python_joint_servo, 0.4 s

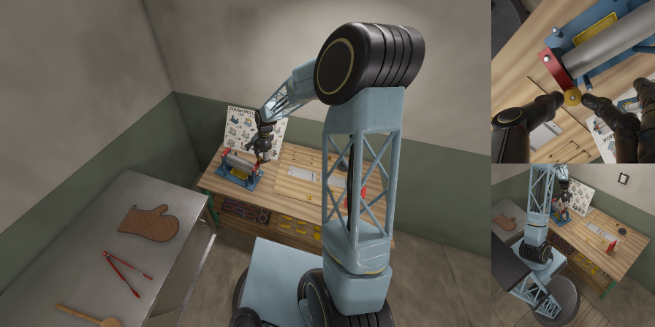R joints -22 34 9 106 -6 40 -9, 620 334 1055, -1 1 -100, 73 69 0, 24, tips 0 -26 176, 30 96 176, 0 22 178, -30 96 176. Torso joints 631. Base. Head 17 52. Camera 13 249 1774, 59 17 -79, 29 -96 1
arm.servo_j([-0.381, 0.598, 0.164, 1.852, -0.104, 0.696, -0.161])
arm.gripper.move(0.024)
arm.move_thumb(0.000, -0.026, 0.176)
arm.move_index(0.030, 0.096, 0.176)
arm.move_middle(0.000, 0.022, 0.178)
arm.move_ring(-0.030, 0.096, 0.176)
torso.move(0.631)
base.move(0.000, 0.000, 0.000)
head.move(0.289, 0.901)

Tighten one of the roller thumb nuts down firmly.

arm.servo_j([-0.542, 0.590, -0.042, 1.857, 0.075, 0.690, 0.502])
arm.gripper.move(0.009)
arm.move_thumb(0.000, -0.016, 0.173)
arm.move_index(0.030, 0.096, 0.175)
arm.move_middle(0.000, 0.009, 0.174)
arm.move_ring(-0.030, 0.096, 0.175)
head.move(0.287, 0.901)
